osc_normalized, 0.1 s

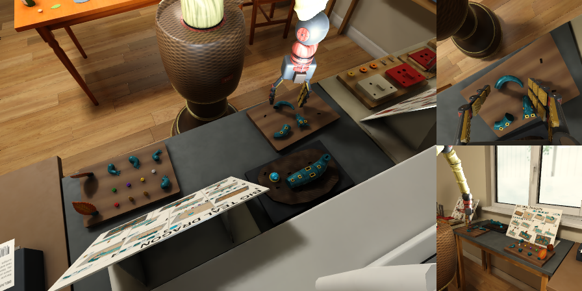R 471 75 60, 0 0 -100, 58 82 0, 92. Camera 806 -441 694, -43 27 -86, 56 83 -2

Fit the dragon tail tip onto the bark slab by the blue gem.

[-0.008, -0.001, -0.041, 0.000, 0.000, 0.000, -0.39]
